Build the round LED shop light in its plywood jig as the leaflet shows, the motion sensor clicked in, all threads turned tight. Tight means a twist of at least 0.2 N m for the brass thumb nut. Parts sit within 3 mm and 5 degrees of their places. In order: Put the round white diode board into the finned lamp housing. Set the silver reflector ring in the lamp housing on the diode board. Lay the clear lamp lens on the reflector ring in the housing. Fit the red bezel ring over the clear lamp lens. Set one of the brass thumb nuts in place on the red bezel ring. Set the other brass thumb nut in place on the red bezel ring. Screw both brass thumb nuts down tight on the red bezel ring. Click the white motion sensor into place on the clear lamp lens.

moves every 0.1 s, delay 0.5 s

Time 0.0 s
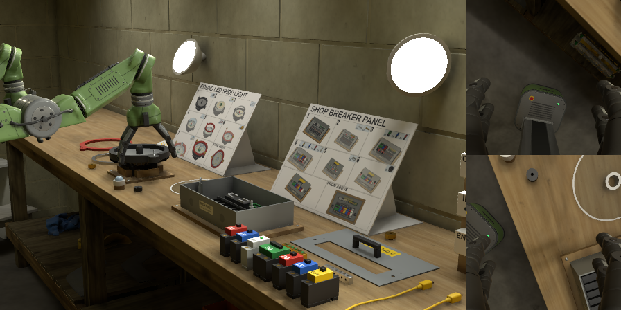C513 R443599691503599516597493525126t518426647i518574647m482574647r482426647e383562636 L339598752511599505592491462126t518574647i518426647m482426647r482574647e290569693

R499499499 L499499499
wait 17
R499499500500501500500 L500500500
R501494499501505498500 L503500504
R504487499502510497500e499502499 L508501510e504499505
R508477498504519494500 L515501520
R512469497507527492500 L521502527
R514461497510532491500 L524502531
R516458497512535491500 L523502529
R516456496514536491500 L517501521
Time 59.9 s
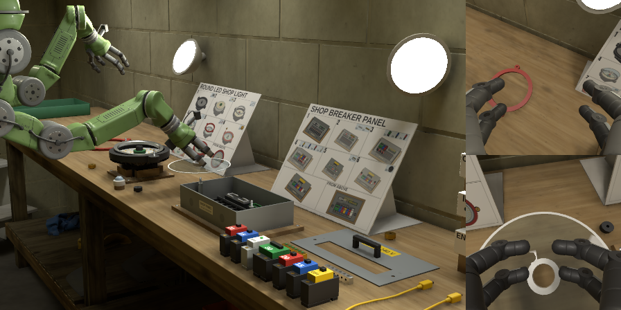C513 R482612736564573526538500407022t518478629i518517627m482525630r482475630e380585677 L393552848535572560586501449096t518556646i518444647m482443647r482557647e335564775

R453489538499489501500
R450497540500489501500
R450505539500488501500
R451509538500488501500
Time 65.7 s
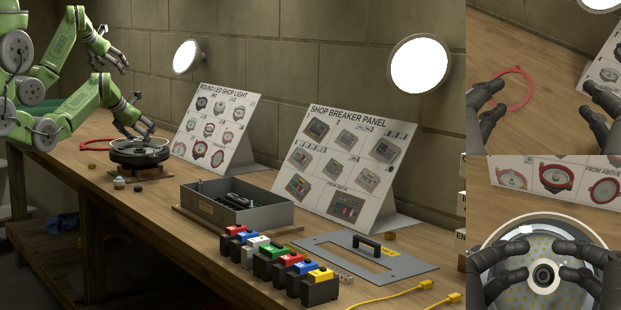C513 R430604778544574550575500434022t518478629i518517627m482525630r482475630e368582682 L393552848535572560586501449096t518556646i518444647m482443647r482557647e335564775

R499507498t500490502i500514503m500505500r500492502
Ri500512502m500505500r500491503
Rm500505500r500490504
Rm500502500r500489504
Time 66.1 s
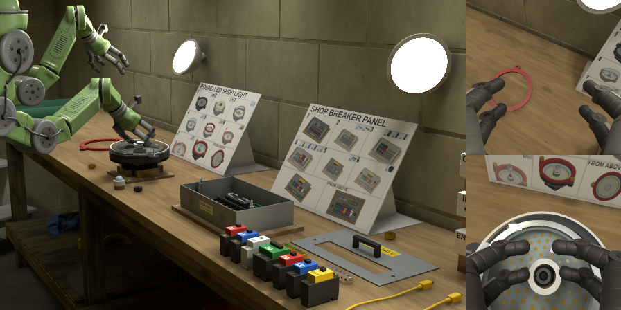C513 R430607779544574550575500434022t518478629i518517627m482526631r482476629e368583682 L393551848535572560586501449096t518556646i518444647m482443647r482557647e335564775

Rr500488505
Rr500487505
Rr500487505
Rr500486506
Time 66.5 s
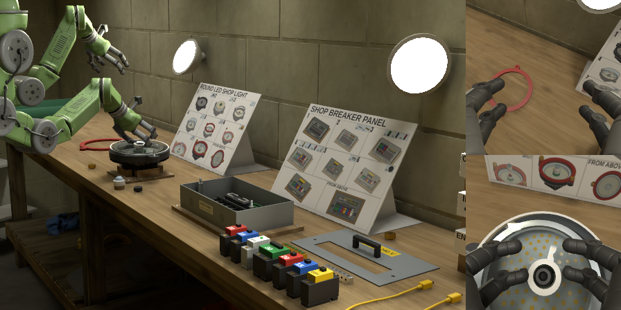C513 R430608779544574550575501433045t518469631i518530631m482531631r482475628e368583682 L393552848535572560586501449096t518556646i518444647m482443647r482557647e335564775

Rr500486506
Rr500485506
Rr500484506
Rr500484506
Rr500484506
Rr500484506
R498507500
R498506500t500502500i500498500m500497500r500495505
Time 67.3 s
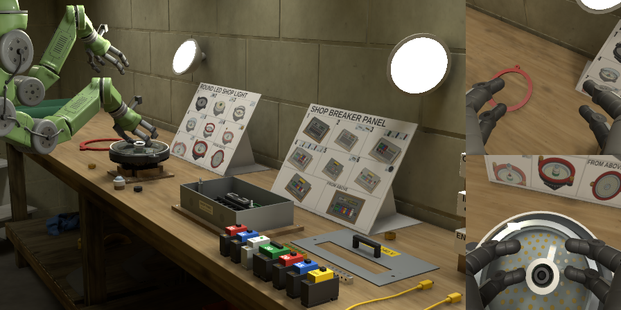C513 R430607778544574550575501434047t518468631i518532631m482532631r482471629e368583682 L393551848535572560586501449096t518556646i518444647m482443647r482557647e335564775

R498505501t500508500i500492500m500491500r500506502
R498504501t500505500i500495500m500494500r500505501
Rt500503498i500495498m500495498r500505499
Rt500503498i500493497m500493497r500508498
R500504498t500504498i500492497m500492497r500509498
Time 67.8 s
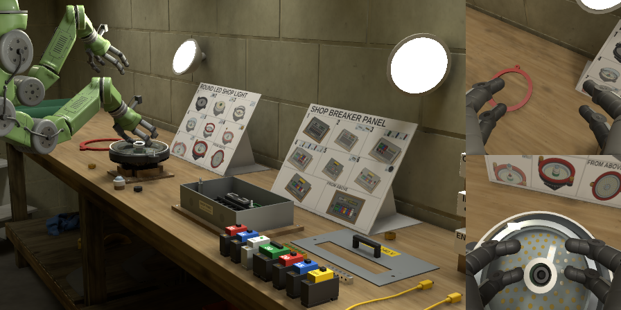C513 R430607778544574550575501434047t518468631i518532631m482532631r482468630e368583682 L393551848535572560586501449096t518556646i518444647m482443647r482557647e335564775

R500503498500500500500
Rt500502499m500492497
R500502498t500501500m500492498
R499499498
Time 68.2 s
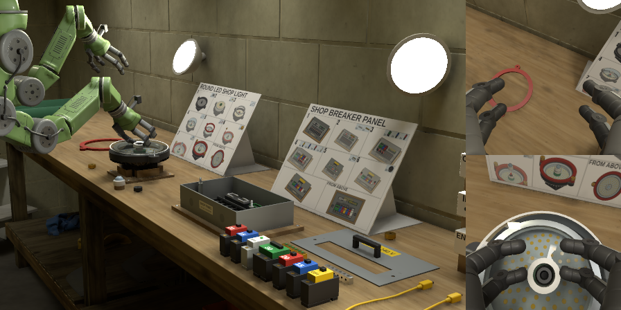C513 R430607779544575550575500434035t518474630i518525630m482526630r482474629e368583682 L392552849535572560586500449096t518556646i518444647m482443647r482557647e335564775

R499496498
R499491499
R500485499
R500476499m500493497
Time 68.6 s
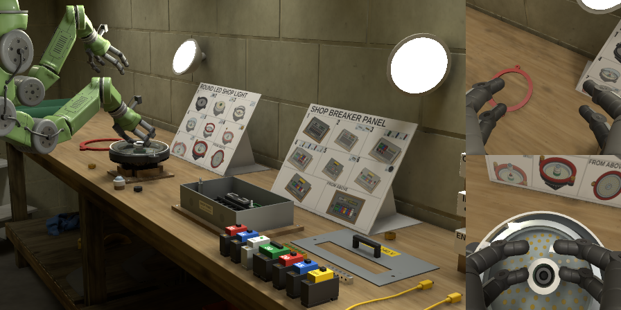C513 R430607779544575550575501434024t518478628i518519628m482525630r482475629e368583682 L393551848535572560586501449096t518556646i518444647m482443647r482557647e335564775

R500470499r500507497
R499472499
R499480499
R500489499
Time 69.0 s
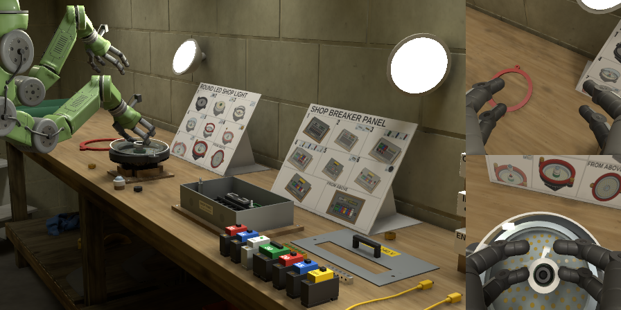C513 R430606778544575550575500434024t518478629i518518628m482525630r482475630e368582682 L393552849535572560586501449096t518556646i518444647m482443647r482557647e335564775

hold
hold
hold
R499498498 L499507490500502499500
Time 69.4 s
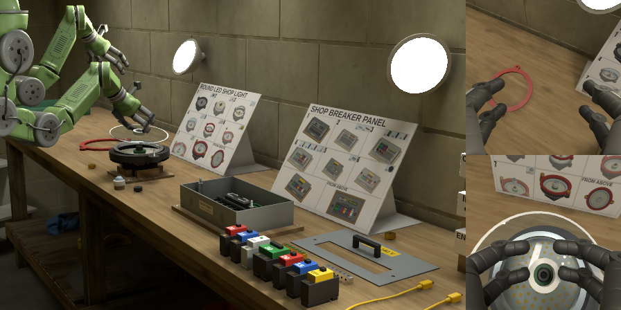C513 R430595778544575550575500434024t518478629i518518628m482525630r482476630e369579684 L393551848535572560586501449096t518556646i518444647m482443647r482557647e335564775

R500497497 L499516480501505499500
R501495495 L499527469501509499500
R502493494 L498533461501511499500
R502492493 L498538457501513499500
R503491493 L498539457502513499500
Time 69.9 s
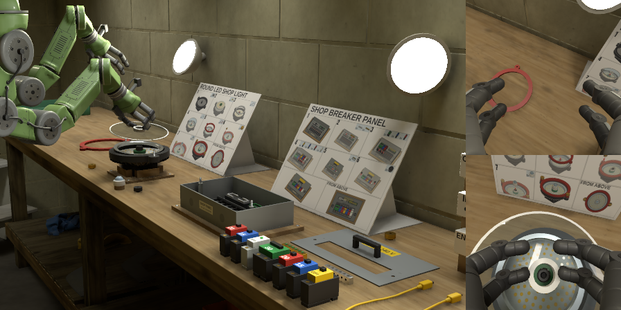C513 R430593778544575550575500434024t518478629i518518628m482525630r482476630e370578685 L393552848535572560586501449096t518556646i518444647m482443647r482557647e335564775

R503491492 L499539457501513498500
R504491492 L499539458501513498500
R503493493 L499539458501513499500
R502493495 L500538460501512499500
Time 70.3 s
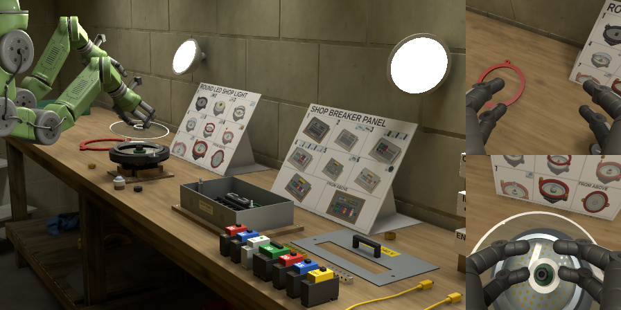C513 R431591777544575550575500434024t518478629i518518628m482525630r482476630e370577684 L393562837543571556580500440096t518556646i518444647m482443647r482557647e328574766

R501495496 L505535468500509499500
R501496497 L510533476499505499500
L512530483
L512527488500501500500
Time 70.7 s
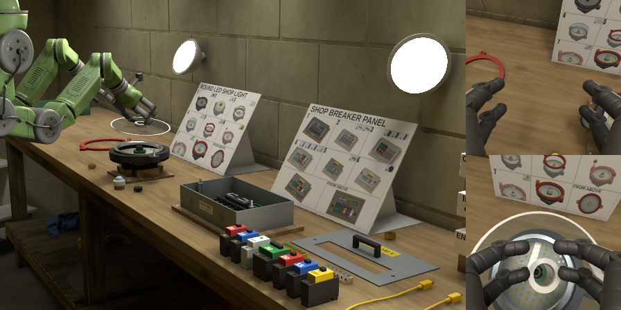C513 R432588774544575550575500434024t518478629i518518628m482525630r482476630e370576684 L392578819554568549567500426096t518556646i518444647m482443647r482557647e314587753

L508523493
L504519496
L502514497
L502510496
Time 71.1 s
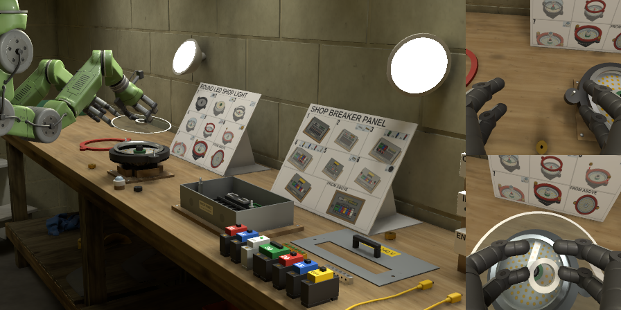C513 R433586773544575550575500434024t518478629i518518628m482525630r482476630e370576683 L395593806561567542557500418096t518556646i518444647m482443647r482557647e303593744

L504505496
L505502495
L505501496
L504501496
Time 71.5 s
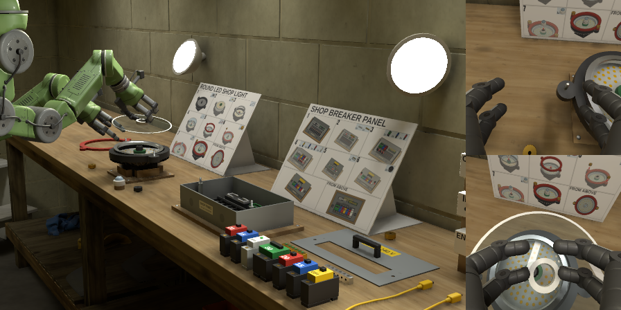C513 R433586773544575550575500434024t518478629i518518628m482525630r482476630e371576683 L399603802561567542556500417096t518556646i518444647m482443647r482557647e300596743

L503500496
L503500496
hold
L499499500
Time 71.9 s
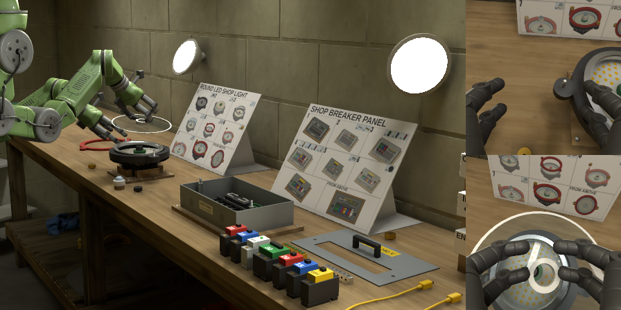C513 R433586773544575550575500434024t518478629i518518628m482525630r482476630e371576683 L400606801561567542556500417096t518556646i518444647m482443647r482557647e300596743

L494497503
L491495505
L490491506
L491486505
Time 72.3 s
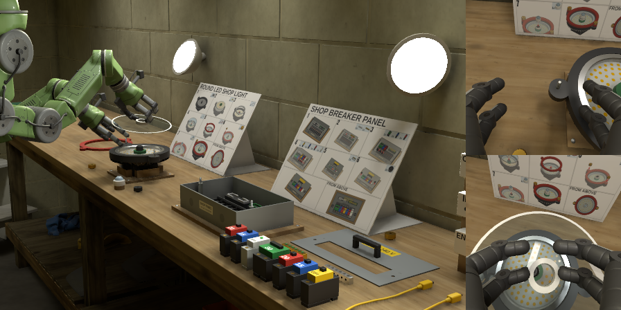C513 R433586773544575550575500434024t518478629i518518628m482525630r482476630e371576683 L402607800561567542556500417096t518556646i518444647m482443647r482556647e300597743

L494485503
L497488501
L498494500
hold
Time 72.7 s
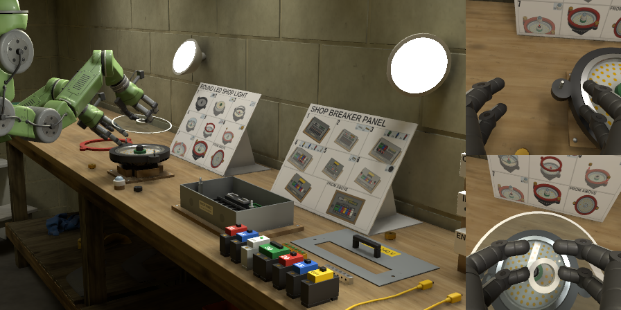C513 R433586773544575550575500434024t518478629i518518628m482525630r482476630e371576683 L401606801561567542556500417096t518556646i518444647m482443647r482557647e300596743

hold
L497497504
L493495510500499500500
R498501500499500499500 L489493522500496500500
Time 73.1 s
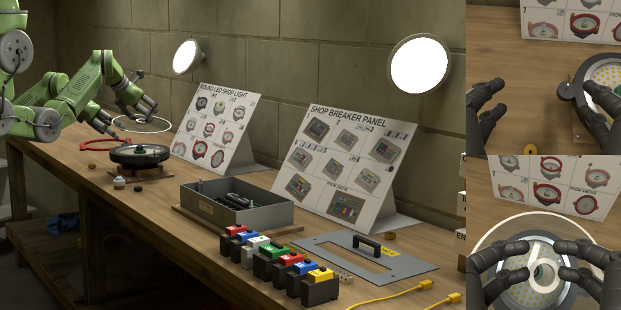C513 R433586773544575550575500434024t518478629i518518628m482525630r482476630e371576683 L398601803561567542556500417096t518556646i518444647m482443647r482557647e300595743

R497505502498500498500 L486494534500492500500
R496510505497500497500 L485497547500484500500
R494514507496500496500 L485501556500477500500
R492517509495500495500 L486504561500472501500
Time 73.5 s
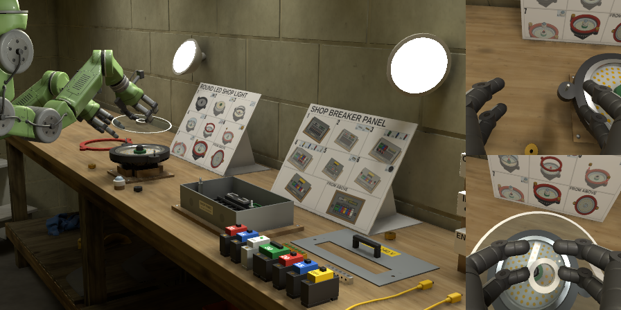C513 R433586773544575550575500434024t518478629i518518628m482525630r482476630e371576683 L397600803561567542556500417096t518556646i518444647m482443647r482557647e301595743

R492519510494500495500 L486505563500470501500
R493520508495500495500 L486505564500469501500
R495519505496500496500 L487506565500469501500
R496517502 L487506565500469500500
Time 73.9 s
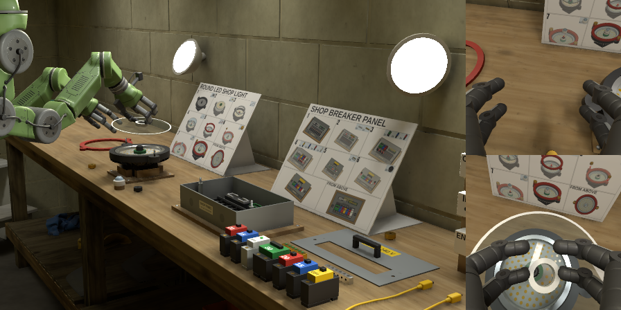C513 R432588774546575548575497434024t518478629i518518628m482525630r482476630e370576684 L392598817556567548566499425096t518556646i518444647m482443647r482557647e305595745

R498513500 L487505565500469500500
R499509499 L487505565500469501500
R499505499 L488505564500469501500
L489505560501472500500
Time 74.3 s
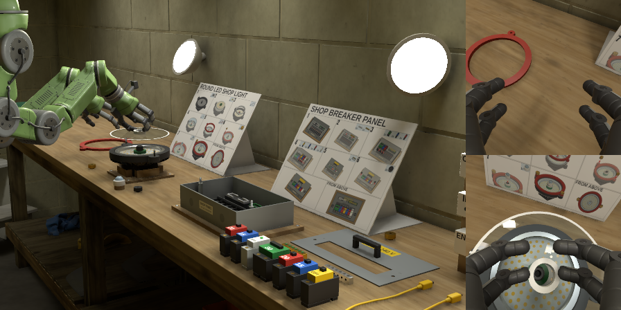C513 R430596778551575542574486434024t518478629i518518628m482525630r482476630e368578686 L386601844531568566590499457096t518556646i518444647m482443647r482557647e317594756

L490504553501475500500
L493501537500482500500
L496499522501489500500
L498499508
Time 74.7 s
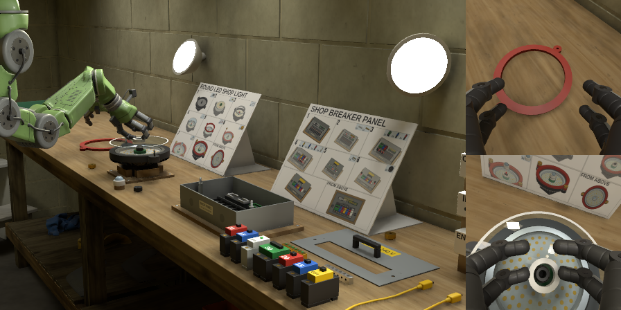C513 R429603779553575541574484435024t518478629i518518628m482525630r482476630e368580686 L380604872500570572600500500096t518556646i518444647m482443647r482557647e331588774

L499498500501499499500
R500499498
L500499498500500500500
hold
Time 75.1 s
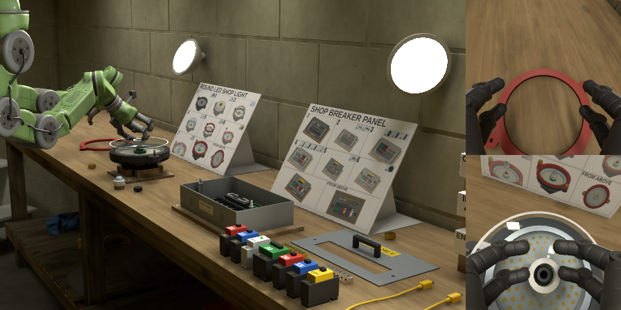C513 R429603779553575541574484435024t518478629i518518628m482525630r482476630e368581686 L375606895474570567594501535096t518556646i518444647m482443647r482557647e343575793

hold
hold
hold
L500498498
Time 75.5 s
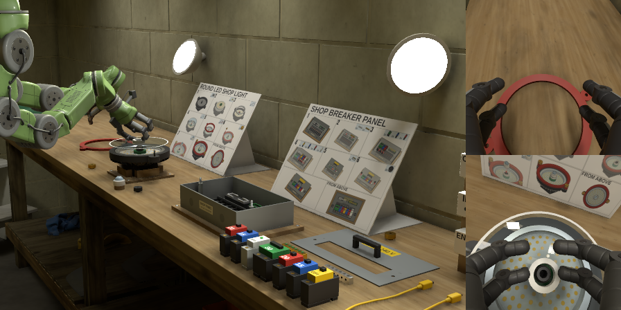C513 R429603779553575541574484435024t518478629i518518628m482525630r482476630e368581685 L374606897472570566592500539096t518556646i518444647m482443647r482557647e345573795

hold
hold
L500499498
hold
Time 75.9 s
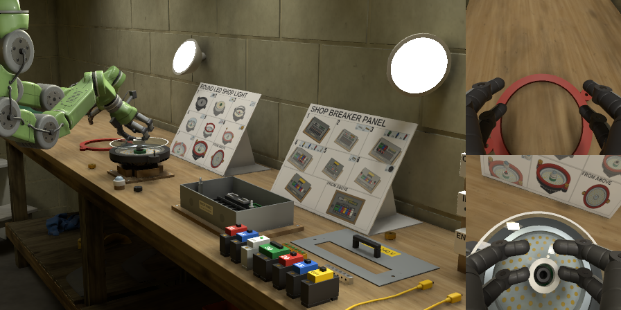C513 R429603779552575541574484435024t518478629i518518628m482525630r482476630e368581686 L375606897472570566592500539096t518556646i518444647m482443647r482557647e345573795

hold
R500497498
R500495498499500500500
R500495498
R500496499
R500500498
R500505498
R499510498
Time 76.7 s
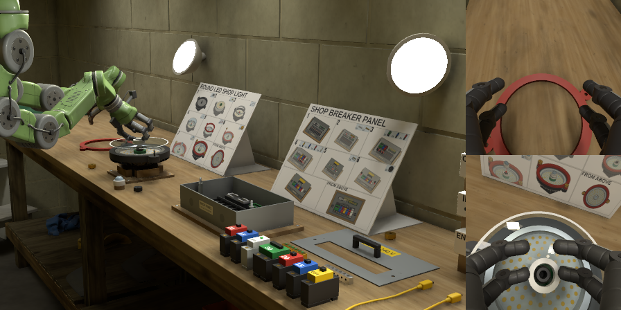C513 R429603779552575541574484435024t518478629i518518628m482525630r482476630e368580686 L375606897472570566592500539096t518556646i518444647m482443647r482557647e345573795

R499512499
R499511499
R500509499
R500506498t500498501i500503501m500496498r500503499
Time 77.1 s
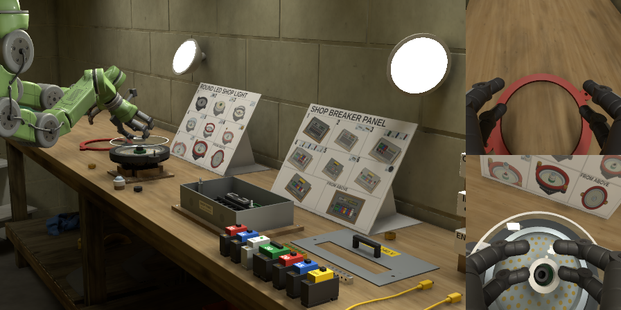C513 R430602779552575540574483435024t518478629i518518628m482525630r482476630e368580686 L375606897472570566592500539096t518556646i518444647m482443647r482557647e345573795

Rt500493501i500509502m500503499r500497500
Rt500490502i500513503m500507500r500493501
Ri500511502m500508501r500492501
R499500499r500492501
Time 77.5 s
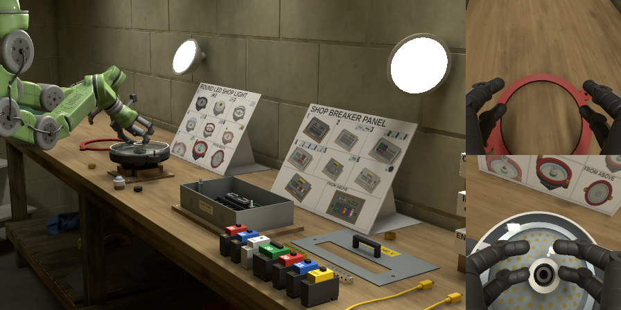C513 R429607779553575540574483435024t518478629i518518628m482525630r482476630e367581685 L375606897472570566592500539096t518556646i518444647m482443647r482557647e345573795

Rm500502500r500493501
hold
hold
hold
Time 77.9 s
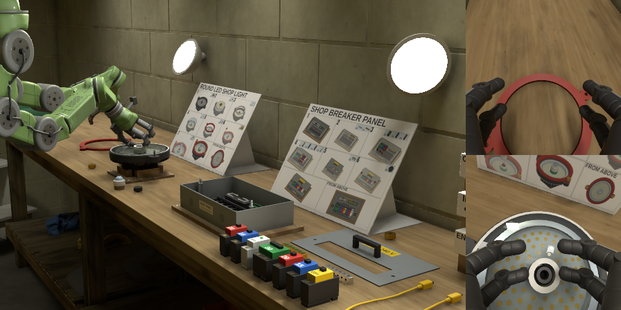C513 R430609779553575540574483435037t518472630i518525630m482527630r482474630e367582685 L375606897472570566592500539096t518556646i518444647m482443647r482557647e345573795

Rr500496502
hold
Rr500497502
hold
